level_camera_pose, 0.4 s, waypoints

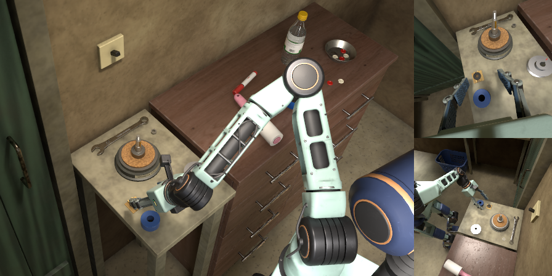R -37 1180 734, -38 81 45, 77 0 64, 82. Camera 2141, 8 78 62, 99 -10 0
R491795433462581545577500564082

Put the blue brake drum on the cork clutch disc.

R494799421461581544575500566082
